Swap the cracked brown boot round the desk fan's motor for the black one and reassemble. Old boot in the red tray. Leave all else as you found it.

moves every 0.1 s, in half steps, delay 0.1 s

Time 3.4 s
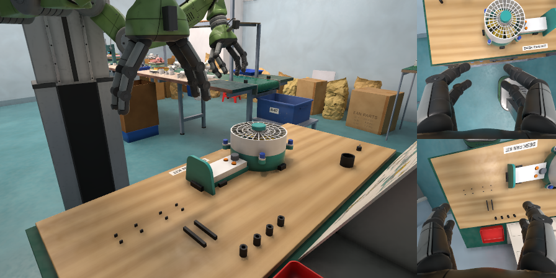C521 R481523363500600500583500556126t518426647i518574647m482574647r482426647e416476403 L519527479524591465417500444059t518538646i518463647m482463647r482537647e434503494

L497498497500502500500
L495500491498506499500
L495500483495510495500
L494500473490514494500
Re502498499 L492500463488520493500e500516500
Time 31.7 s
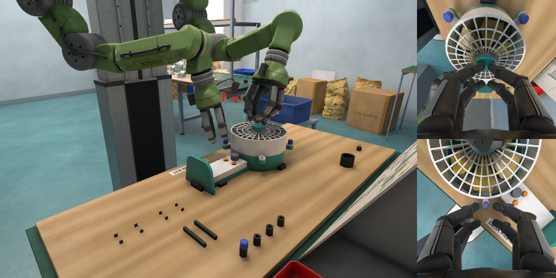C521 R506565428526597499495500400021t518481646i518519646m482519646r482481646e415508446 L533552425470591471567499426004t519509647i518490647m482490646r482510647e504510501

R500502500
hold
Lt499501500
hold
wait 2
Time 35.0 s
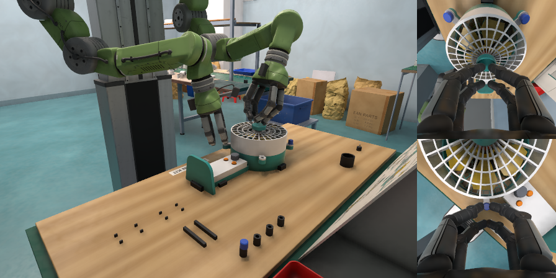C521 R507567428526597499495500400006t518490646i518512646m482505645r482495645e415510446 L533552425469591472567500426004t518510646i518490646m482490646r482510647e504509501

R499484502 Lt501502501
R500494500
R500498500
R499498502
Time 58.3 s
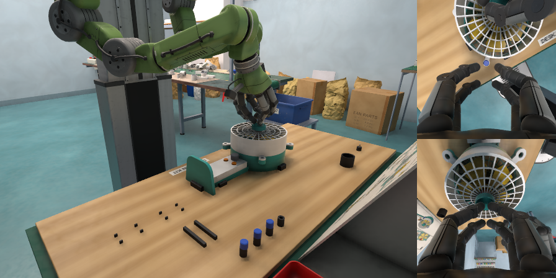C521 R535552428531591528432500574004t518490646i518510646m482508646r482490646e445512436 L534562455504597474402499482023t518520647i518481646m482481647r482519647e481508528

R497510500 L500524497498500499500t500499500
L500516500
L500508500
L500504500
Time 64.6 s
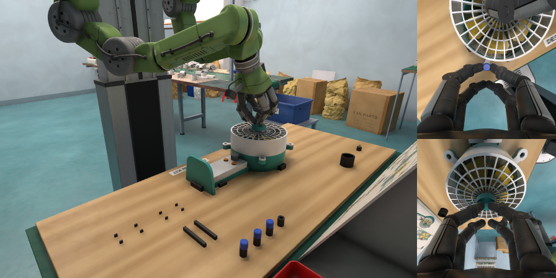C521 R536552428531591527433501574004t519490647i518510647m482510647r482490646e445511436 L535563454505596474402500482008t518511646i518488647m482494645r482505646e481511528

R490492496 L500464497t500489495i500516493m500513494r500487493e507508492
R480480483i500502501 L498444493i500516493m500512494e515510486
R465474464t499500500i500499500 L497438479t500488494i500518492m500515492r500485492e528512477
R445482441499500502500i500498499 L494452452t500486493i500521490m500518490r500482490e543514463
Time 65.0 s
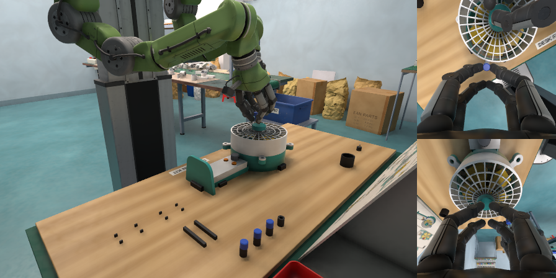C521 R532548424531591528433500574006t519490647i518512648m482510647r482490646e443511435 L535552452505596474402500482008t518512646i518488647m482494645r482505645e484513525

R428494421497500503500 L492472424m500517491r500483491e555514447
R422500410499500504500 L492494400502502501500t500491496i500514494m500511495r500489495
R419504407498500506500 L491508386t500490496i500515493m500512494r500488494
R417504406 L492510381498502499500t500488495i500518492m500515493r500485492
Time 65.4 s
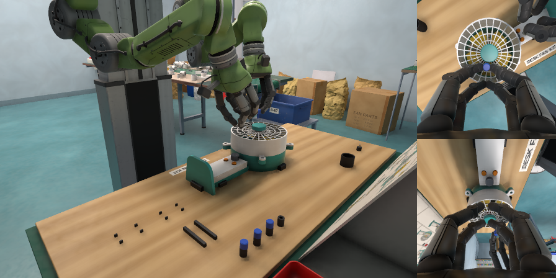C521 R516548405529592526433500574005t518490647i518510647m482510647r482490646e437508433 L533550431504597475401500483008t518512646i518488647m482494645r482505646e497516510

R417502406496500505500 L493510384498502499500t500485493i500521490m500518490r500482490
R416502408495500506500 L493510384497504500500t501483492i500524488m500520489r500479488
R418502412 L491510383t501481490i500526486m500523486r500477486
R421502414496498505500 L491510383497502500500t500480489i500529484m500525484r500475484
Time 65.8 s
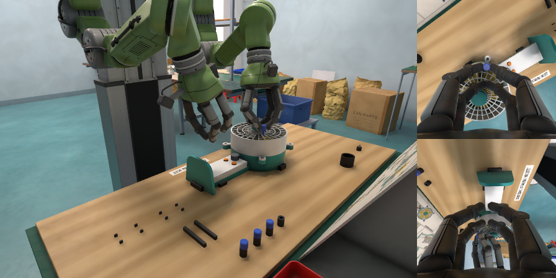C521 R498548385527593525433500574005t518490647i518510647m482510647r482490646e435505429 L532553405504597475401500485007t519511646i518488646m482495645r482505645e504515490

R431502424 L491512386t500480490m500525485
R450502445497500503500 L493516390497502500500r500475485
R468500467497500503500 L496522398
R485498487497500503500 L500536415496502499500
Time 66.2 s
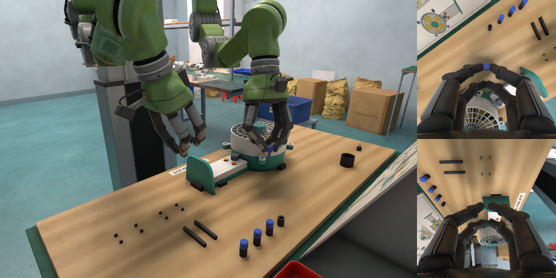C521 R487549371526594523433500574005t518490647i518510647m482510647r482490646e434503424 L531557380503597476401500486007t519511646i518488646m482495645r482505645e508510468

L503548433
L505554451
L506550466
L504538480
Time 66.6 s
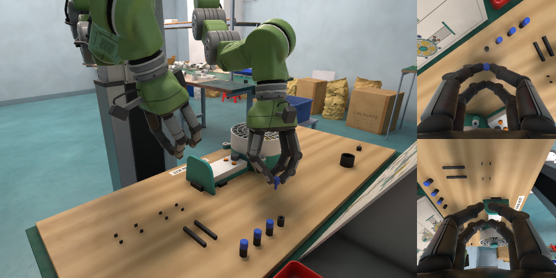C521 R486549371525594523433500574005t518490647i518510647m482510647r482490646e434502424 L531567367503597475401500487007t519511646i518488646m482495645r482505645e510508458

L503522487
L502514494t500482491i500527486m500523487r500477486
L501508498t500488494i500519491m500515492r500485492
L502504501t500492496i500514494m500510495r500490495
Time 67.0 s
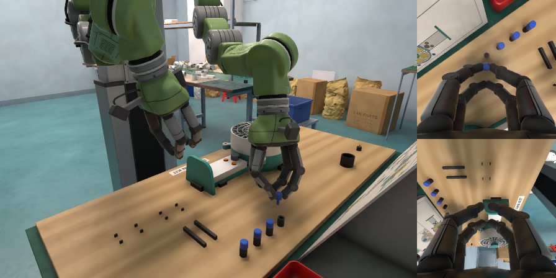C521 R486549371525594523433500574005t518490647i518510647m482510647r482490646e434502424 L532571365504597474401500487007t519511646i518488646m482495645r482505645e511507456

L502502501
Lt500490496
hold
hold
hold
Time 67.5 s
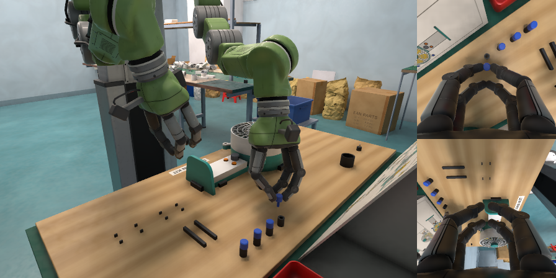C521 R486549371525594523433500574005t518490647i518510647m482510647r482490646e434502424 L532572365504596474401500487008t519512646i518488646m482494645r482505645e511507456

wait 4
L500498506
Li501513494
hold
hold
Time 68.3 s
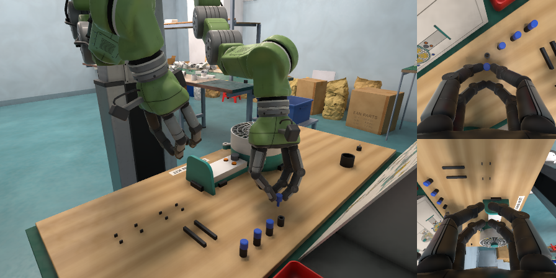C521 R486549371525594523433500574005t518490647i518510647m482510647r482490646e434502424 L532572365504596474401500487008t519512646i518488646m482494645r482505645e511508456

hold
Li501514495
Li501514495
Li501514494
Li501514494
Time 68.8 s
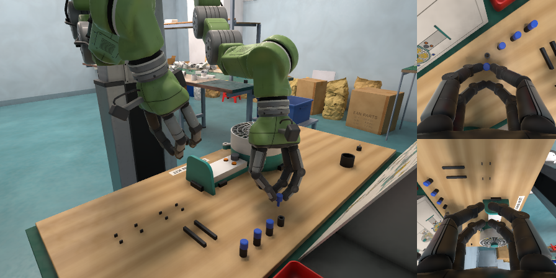C521 R486549371525594523433500574005t518490647i518510647m482510647r482490646e434502424 L532572365504596474401500487008t519512646i518487647m482494645r482505645e511508456

L500498500i501514494
L500500494i501514494
L501502487i502514494
L502504483i502514494
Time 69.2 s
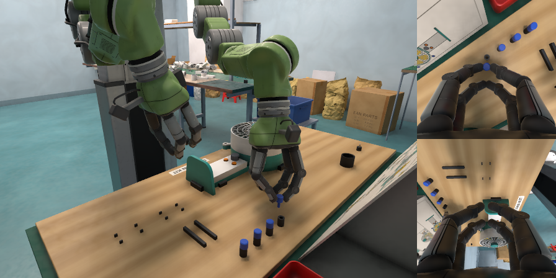C521 R486549371525594523433500574005t518490647i518510647m482510647r482490646e434502424 L532572363504597474401500487008t519512646i518487647m482494645r482505645e511506454

L502506483i502514494
L501508487t499491496i502514494
L500510494i502514494
L499512502i502514494
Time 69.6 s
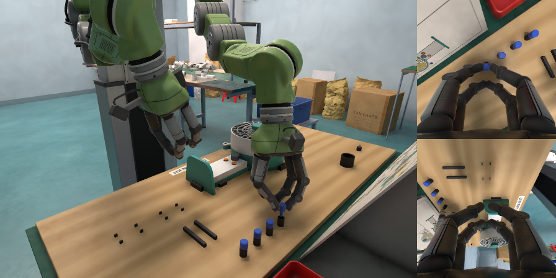C521 R486549371525594523433500574005t518490647i518510647m482510647r482490646e434502424 L532574360504597474401500487008t518512646i518487646m482494645r482505645e512504451

L499514504t500494498i501509497m500507497r500493497
L500510503t500499499i500502499m500502499r500498499
L500506503t500501500i500499500m500499500r500501500
L500502503t500501500i500499500m500499500r500501500
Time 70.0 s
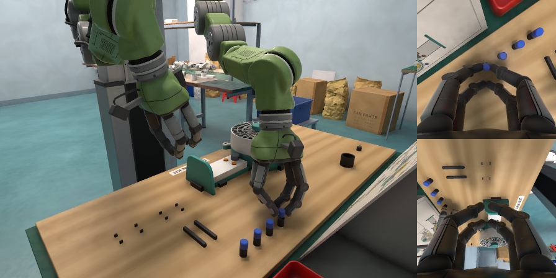C521 R486549371525594523433500574005t518490647i518510647m482510647r482490646e434502424 L532577360504597474401500487011t518513646i518486647m482493645r482506646e512504450

Lt500502500i500498500m500498500r500502500
Lt500502500i500498500m500498500r500502500
Lt500506500i500494500m500491500r500509500
Lt500504500i500496500m500491501r500510501
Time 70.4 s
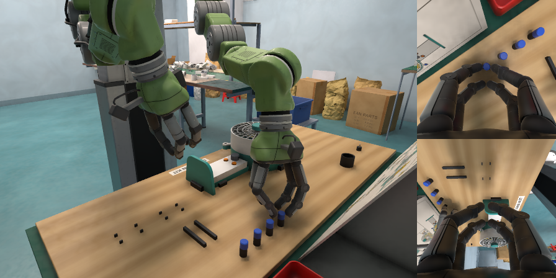C521 R486549371525594523433500574005t518490647i518510647m482510647r482490646e434502424 L532577360504596474401500487017t518516647i518483647m482490645r482510646e512504450

Lm500492501r500509501
hold
hold
Rt500497500i500503500m500504500r500496500 L500488503
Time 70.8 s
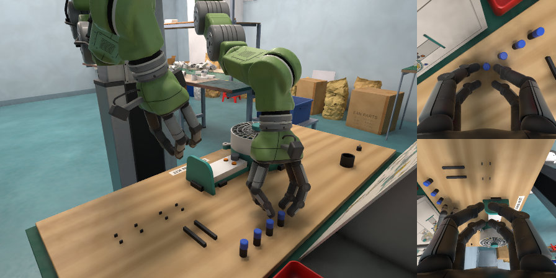C521 R486549371525594523433500574005t518490647i518510647m482510647r482490646e434502424 L532577360504596474401500487022t518519647i518481647m482482646r482518647e512504450

Rt500491500i500509500m500510500r500490500 L500476506500498500500m500499500
Rt500486500i500514500m500515500r500485500 L498460517502488501500
Rt500483499i500517500m500517500r500483500 L496448531504472501500t501503500i500498500m500497500r500503500
Rt500483499i500518500m500518500r500482500 L495440551507450501500t501508500i500492500m500491500r500509500
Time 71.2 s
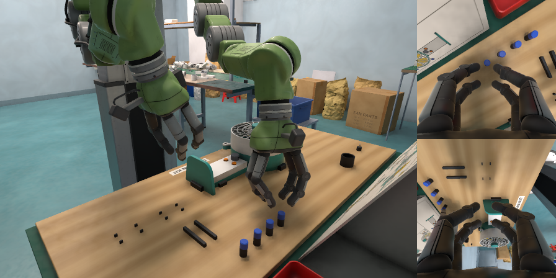C521 R486549371525594523433500574031t518476647i518523647m482523647r482477646e434502424 L532569363506597476403500477023t518519647i518481647m482481646r482519647e510505454

Rt500483500i500519500m500519500r500481500 L495438570510430504500t500510500i500490500m500490500r500510500
Rt500483500i500519500m500519500r500481500 L494438580512418508500t500507500
Rt500482500i500519500m500519500r500481500 L495442581511414509500
Rt500482500i500519500m500519500r500481500 L498456587511412509500
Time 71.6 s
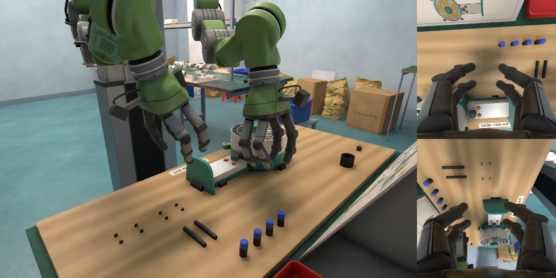C521 R486549371525594523433500574076t518454647i518545647m482546647r482454647e434502424 L531556379512598487432498427042t518529647i518471647m482472646r482528647e507507462

Rt500482500i500519500m500518500r500482500 L501470589511412509500
Rt500487500m500514500r500486500 L505482595509412511500
Ri500508499 L506492599506410511500
L508498600504410511500
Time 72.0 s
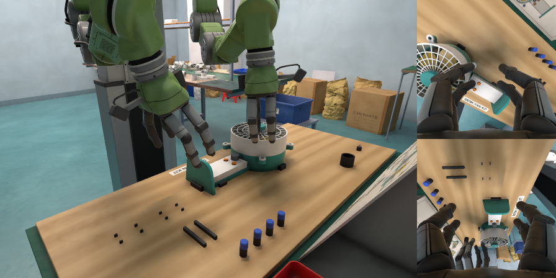C521 R486549371525594523433500574112t518436647i518564647m482564647r482436647e434502424 L531551400509600498492498400042t519529647i518471647m482471646r482529647e507510473

R500498503 L511500600502412510500
L513500594502420510500
L512500583501430508500
L508500560500448506500
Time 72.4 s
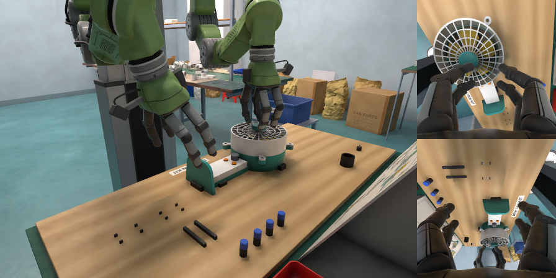C521 R486549371525594523433500574114t518435647i518565646m482565647r482435647e434502424 L533551420502600499550499413042t519529647i518471647m482471646r482529647e506514488

L505500539502466504500
L504502522502480501500
L504502514502488501500
L502500510502492501500
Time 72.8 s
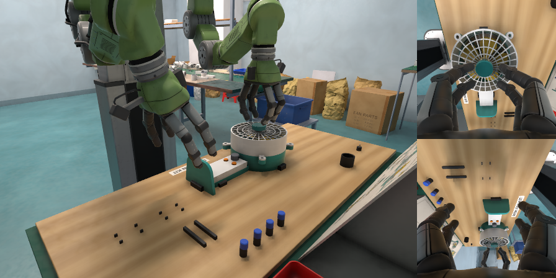C521 R486549371525594523433500574114t518435647i518565646m482565647r482435647e434502424 L534551425500600500565500424042t519529647i518471647m482471646r482529647e505515492

L499500507
L498500506500498500500
hold
L500498503
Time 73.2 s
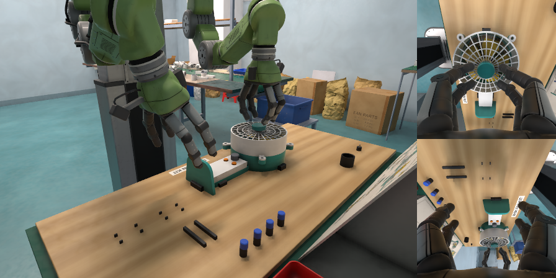C521 R486549371525594523433500574114t518435647i518565646m482565647r482435647e434502424 L534551426500600500566500425042t519529647i518471647m482471646r482529647e505515492

hold
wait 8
L499506504
L497512503500498500500
L499520502e499508502
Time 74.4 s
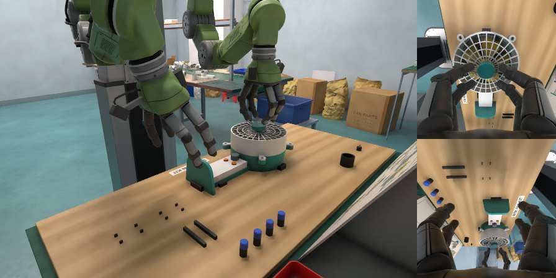C521 R486549371525594523433500574114t518435647i518565646m482565647r482435647e434502424 L534552427500600500567500425042t519529647i518471647m482471646r482529647e505516493

L499524502t500497500i500503500m500503500r500497500e498504506
L497522503t500495500i500506500m500505500r500495500e498504506
L497514503t500495500r500495500
L499506502t500495500i500506500m500505500r500495500
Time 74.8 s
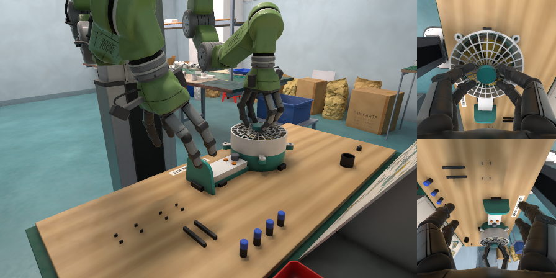C521 R486549371525594523433500574114t518435647i518565646m482565647r482435647e434502424 L534557426500600500567500426035t519525647i518474647m482474646r482526647e504517494

Lt500495500i500506500m500505500r500495500
Lt500495500i500506500m500505500r500495500
Lt500495500i500506500m500505500r500495500
Lt500499500i500503500m500505500r500495500
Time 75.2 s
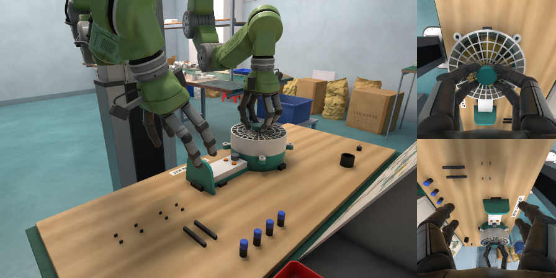C521 R486549371525594523433500574114t518435647i518565646m482565647r482435647e434502424 L534557426500600500567500426024t519520647i518480647m482480646r482520647e504517494

Li500501499m500505500r500495500
Lt500495498i500508497m500505498r500495498
Lt500488496i500517494m500513495r500486495
L500500503t500486495i500520492m500516493r500482492
hold
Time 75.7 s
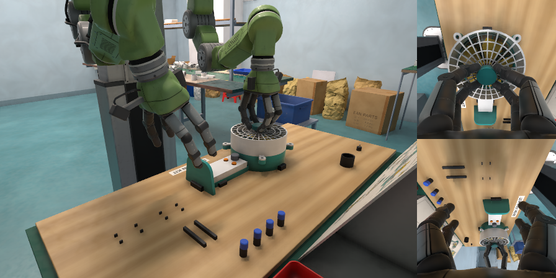C521 R486549371525594523433500574114t518435647i518565646m482565647r482435647e434502424 L534558426500600500567500426019t519517646i518483647m482484646r482517646e504517494

hold
L499492502i500518493r500485494
L499484502
L499470502
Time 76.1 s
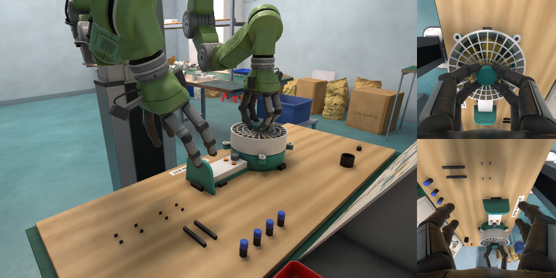C521 R486549371525594523433500574114t518435647i518565646m482565647r482435647e434502424 L534555426500600500567500426018t519517646i518483646m482484645r482516646e504516494

L500454503
L503448505500498500500t499488495i500519492m500515494r500483493
L512452511t499486495i500522491m500518493r500481492
L533468526t499485493i500524489m500520491r500479490
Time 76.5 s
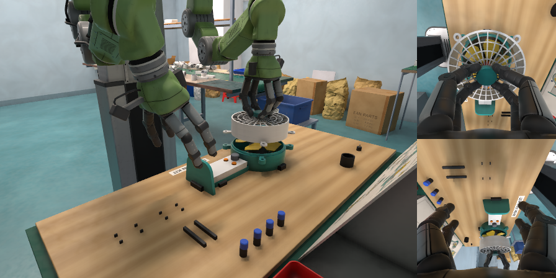C521 R486549371525594523433500574114t518435647i518565646m482565647r482435647e434502424 L535546427500600500568500426017t519516646i518483646m482484645r482516646e505510493

L557484545t499484493i500525489m500521491r500478490
L578496560
L590502571
L595506573
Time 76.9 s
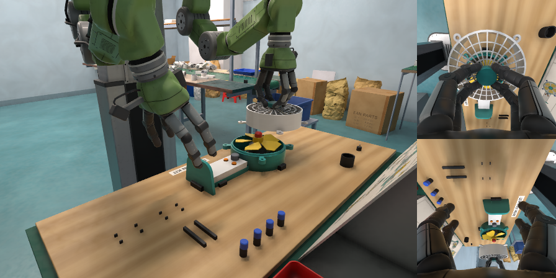C521 R486549371525594523433500574114t518435647i518565646m482565647r482435647e434502424 L551544439499600499568500426016t520516646i518484646m482485645r482516646e507508497

L594512575
L593522573
R500500503 L589534568
R503500505 L583546563
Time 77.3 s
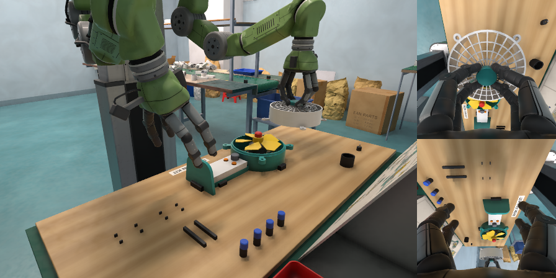C521 R487549371525594523433500574114t518435647i518565646m482565647r482435647e434502424 L572550455499600499568501426016t520516646i518484646m482485645r482516646e512509499

R509500514 L573552556
R523504534 L552560541
R539510556501500498500 L530560524
R554512574 L511552512
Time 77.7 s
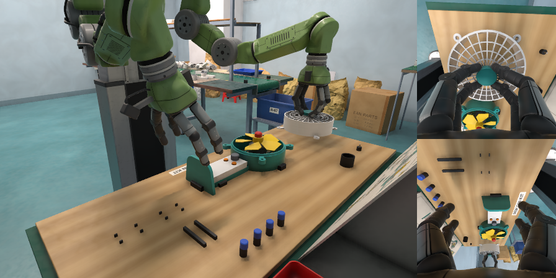C521 R492550378525594523433500574114t518435647i518565646m482565647r482435647e434505427 L584563464498600500568501426016t520516646i518484646m482485645r482516646e517514499

R564516585503500497500 L502540504t499489496i501518493m501516494r501483493
R567516591 L497524500t500496499i500506498m500506498r500494498
R567516588503500497500 L498510499t500501500i500499500m500499500r500501500
R565514584 Lm500499500r500501500e493474502
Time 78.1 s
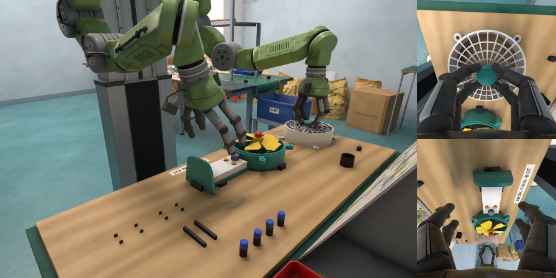C521 R507554397526594524433500574114t518435647i518565646m482565647r482435647e435510433 L584569465499600500568500426019t520517646i518482647m482483646r482517646e516517500

R557512577503502497500 Lt500501500i500499500m500499500r500501500
R542510558 Lt500502500i500499500m500499500r500501500
R526506537501500496500 Lt499505500i500494500m500495500r500505500e496488502
R514502518 Lt499511500i500489499m500488500r500511500
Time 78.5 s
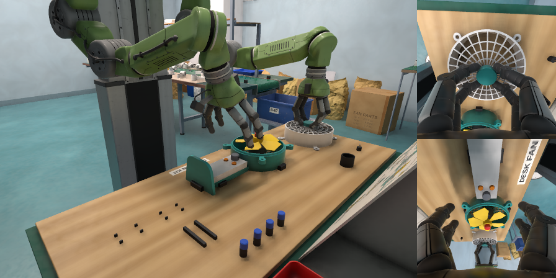C521 R517556410527593525433500574114t518435647i518565646m482565647r482435647e436513436 L584569465500600500568500426025t520520646i518479647m482481646r482520646e516515500

Lt499511500m500488500r500512500
Lt499506500i500495500m500493500r500507500
Lt499501500r500502500
hold
